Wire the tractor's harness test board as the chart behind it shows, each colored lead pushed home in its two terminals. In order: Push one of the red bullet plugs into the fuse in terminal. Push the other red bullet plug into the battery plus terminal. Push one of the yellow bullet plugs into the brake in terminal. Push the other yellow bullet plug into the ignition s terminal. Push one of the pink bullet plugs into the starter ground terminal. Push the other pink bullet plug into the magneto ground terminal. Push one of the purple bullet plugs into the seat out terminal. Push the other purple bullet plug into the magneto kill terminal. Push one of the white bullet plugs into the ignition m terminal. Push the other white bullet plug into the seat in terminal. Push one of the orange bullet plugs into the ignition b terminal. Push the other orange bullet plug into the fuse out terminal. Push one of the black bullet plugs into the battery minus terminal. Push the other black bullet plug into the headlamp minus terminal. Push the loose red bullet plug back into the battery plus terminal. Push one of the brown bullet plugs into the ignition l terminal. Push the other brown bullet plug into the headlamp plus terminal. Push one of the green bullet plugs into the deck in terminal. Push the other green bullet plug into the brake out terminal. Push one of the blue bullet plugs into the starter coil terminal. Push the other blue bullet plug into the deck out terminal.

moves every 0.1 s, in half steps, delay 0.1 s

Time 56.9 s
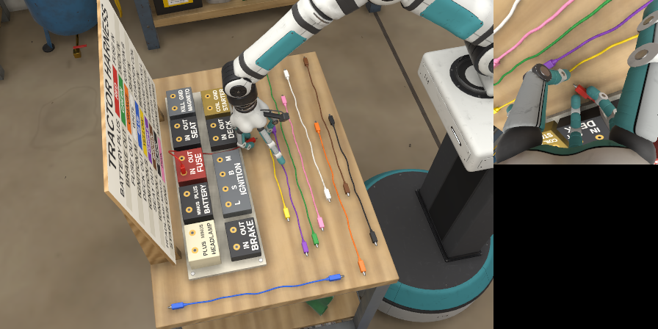C557 R491787462516599506406517471040t500472647i613463629m516523647r483523646l389464631e557657463

R501504502
hold
R501502502499500498500
Rr500502501
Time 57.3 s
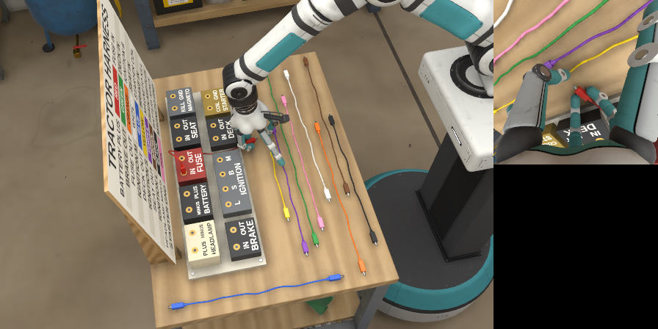C557 R491788463515599505406516471039t500472647i613463629m516522646r483521646l389464631e557658463

Rt500502500m500499501r501500501
Rt500505500m498497501r503497501
R503504501t500505500m497497500
Rt500505500m497496500r504496500
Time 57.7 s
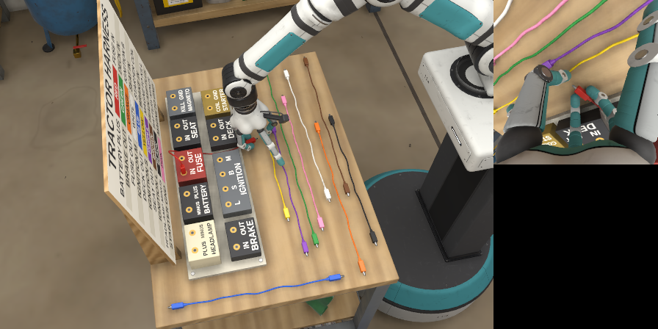C557 R491788462515599505406516471033t500476647i613463629m515520647r485519647l389464631e557658463

R504506502t500504500m497496500r504497500
Rt500501500m499500500r501500500
Rt500506496i498501502m496496497r504496497l500500499
Rt500512493i495502505m493492494r508492494l503501502
